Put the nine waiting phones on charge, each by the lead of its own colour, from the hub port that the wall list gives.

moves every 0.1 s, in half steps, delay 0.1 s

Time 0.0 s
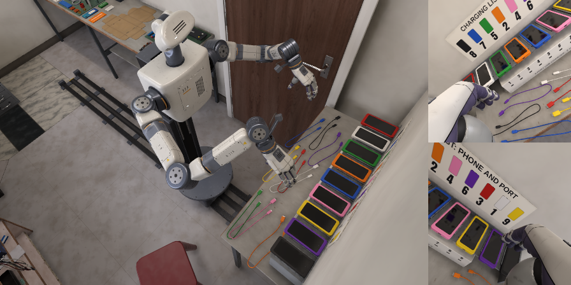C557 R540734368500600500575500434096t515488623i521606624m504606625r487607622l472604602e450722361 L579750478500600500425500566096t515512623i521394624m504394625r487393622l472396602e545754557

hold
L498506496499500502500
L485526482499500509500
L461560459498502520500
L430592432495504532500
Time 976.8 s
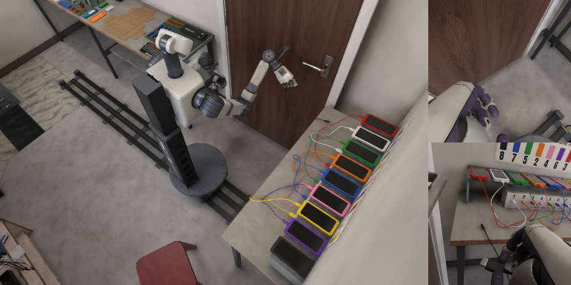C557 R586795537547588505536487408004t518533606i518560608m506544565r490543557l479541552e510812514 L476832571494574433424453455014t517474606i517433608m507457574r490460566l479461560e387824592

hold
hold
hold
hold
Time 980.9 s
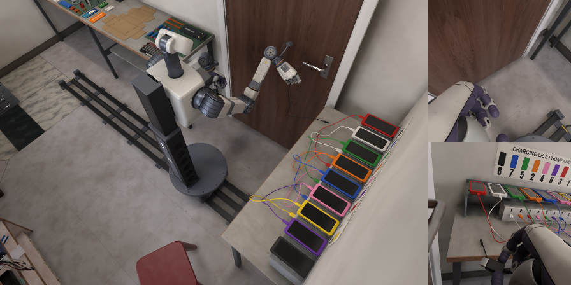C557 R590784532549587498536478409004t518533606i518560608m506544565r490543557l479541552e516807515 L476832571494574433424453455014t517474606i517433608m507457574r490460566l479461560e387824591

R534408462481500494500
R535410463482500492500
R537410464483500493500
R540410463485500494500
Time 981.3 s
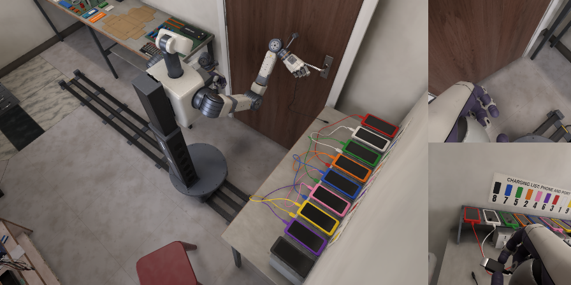C557 R597765524554583487534465413005t518532607i519559608m506544565r490543557l479541552e527798514 L476832571494574433424453455014t517474606i517433608m507457574r490460566l479461560e387824591

R541412464487498495500
R543414465487498495500
R546414464488498493500
R543416465490498494500t500502498
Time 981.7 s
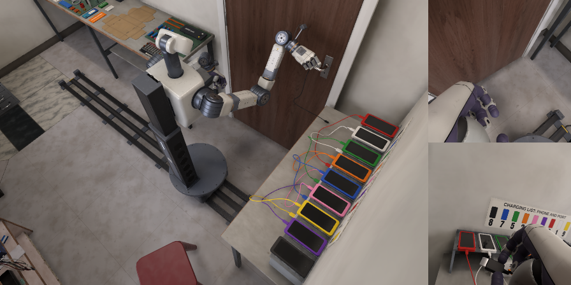C557 R606746516557580479533455417005t518532607i519559608m506544565r490543557l479541552e536787513 L476832571494574433424453455014t517474606i517433608m507457574r490460566l479461560e387824591

R543416465491498495500t500503498i501495497m500500499e536442481
R539416465491498495500t500502499r500500499e532440484
R537414464491498495500t500503499m500501499l500501499e518440501
R532414465491498495500t500504498i501494497m500501499e512438507
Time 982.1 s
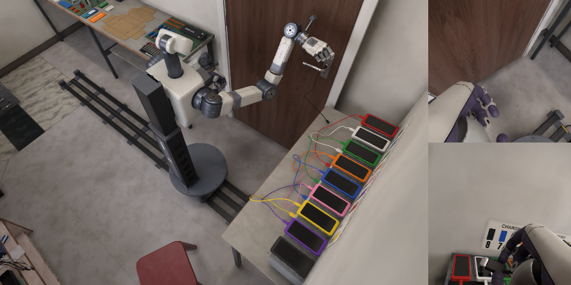C557 R615728508559576474532448421004t518532606i519559608m506544564r490543557l479541552e544774510 L476832571494574433424453455014t517474606i517433608m507457574r490460566l479461560e387824592

R525410464490498497500t500503498
R518408460490500497500t500504498
R512404454491500495500t500503498i500495497m500500499r500501499
R505402452491502495500t500501499i500496498m500499500
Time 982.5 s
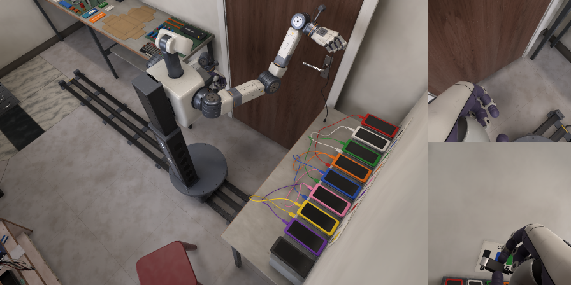C557 R621707499561573469532442425005t518533606i519559608m506545563r490543557l478542551e548756509 L476832571494574433424453455014t517474606i517433608m507457574r490460566l479461560e387824592

R496402451493502496500m500499501r500500501l500499501
R487408446495502497500
R479422444495502497500m500500501l501499501
R471444437
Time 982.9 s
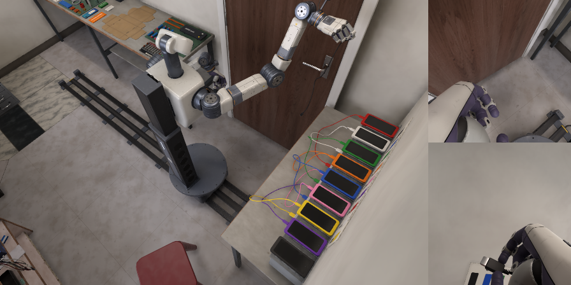C557 R620689490562570465530438427005t518532606i518560608m506544564r490543557l478541552e549745506 L476832571494574433424453455014t517474606i517433608m507457574r490460566l479461560e387824592

R465468436
R458486432
R453498429
R446502425
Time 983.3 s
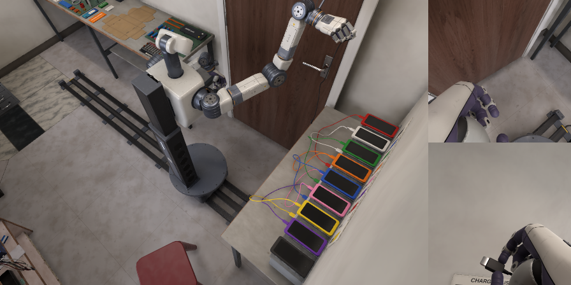C557 R613681476563569464529437428005t518532606i518560608m506544564r490543557l479541552e551742502 L476832571494574433424453455014t517474606i517433608m507457574r490460566l479461560e387824592

R442500421502502501500t500502499i501495498
R438500419t500503498i501494497r500500499l500501499
R435500417t500502499i501495498m500500499e513502461
R434500418502500501500
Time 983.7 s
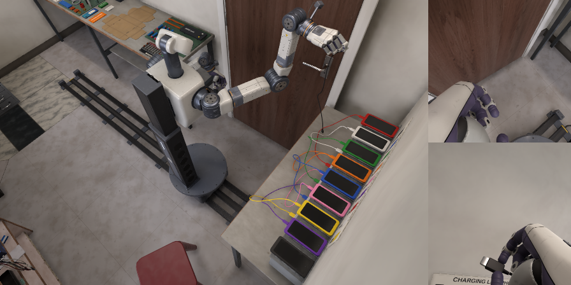C557 R602681460563569464528437428005t518532606i518559608m506544564r490543557l479541552e553745496 L476832571494574433424453455014t517474606i517433608m507457574r490460566l479461560e387824592

R435500417i501496498
R435500417502500501500m500500501r500500501l500499501
R434500418i501495497e503480483
R436500419i500496498e499472495
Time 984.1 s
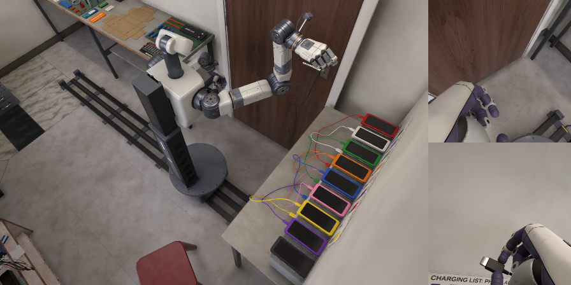C557 R588681442563570465529438427005t518532606i518559608m506544564r490543557l478542552e555743489 L476832571494574433424453455014t517474606i517433608m507457574r490460566l479461560e387825592

R434500418i501495497
R433502416502502501500t499503498m500500499r500500499l501501499
R433502416
R435502417t499502499i500496498
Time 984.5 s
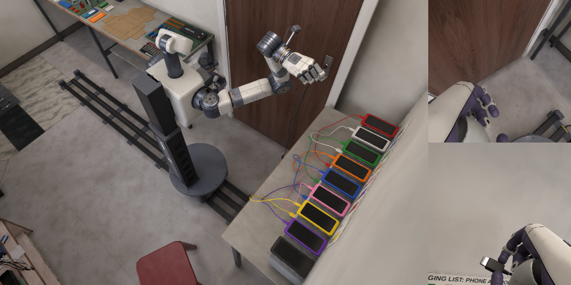C557 R574681425562570465529438427005t518532606i518559608m506544564r490542558l478541552e555737485 L476832571494574433424453455014t517474606i517433608m507457574r490460566l479461560e387824591

R436500419m500500501l500500501e493452468
R436502419r500500501e488446477
R434502418i501495498
R434502418t500503498i501495497
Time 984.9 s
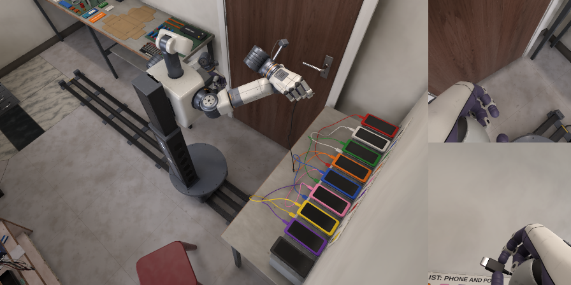C557 R561682408562570466529439426005t518533606i518560608m506544564r490542557l478542552e554727478 L476832571494574433424453455014t517474606i517433608m507457574r490460566l479461560e387824592

R433502416t500502499i501495498m500500499r500500499l500500499
R435504417i501496498
R436506419m500500501l501500500
R437510420500498500500m500500501r500500501
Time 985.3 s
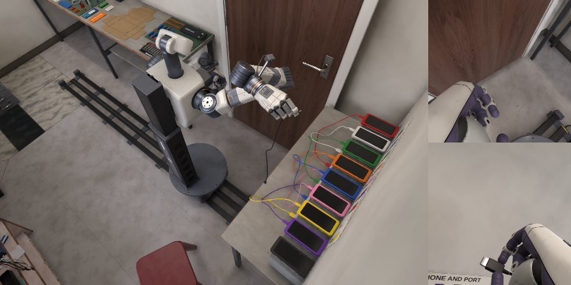C557 R545682388562571466529439426005t518533606i518559608m506544564r490542557l478542552e549714464 L476832571494574433424453455014t517474606i517433608m507457574r490460566l479461560e387824592

R437512420
R442516425498496499500
R448520431498496499500
R452524438500496500500
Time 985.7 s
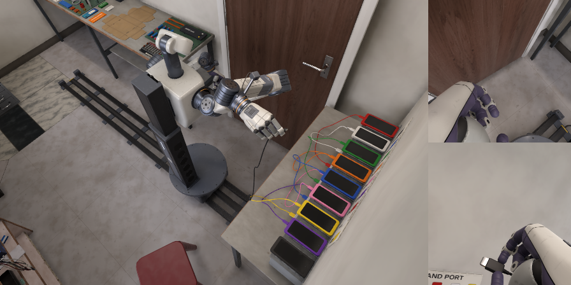C557 R534685374563570467530439427005t518533606i518560608m506544565r490542558l479541552e545707454 L476832571494574433424453455014t517474606i517433608m507457574r490460566l479461560e387824592

R456526445500496500500
R460524449500494500500r500500499
R464520454
R472510461
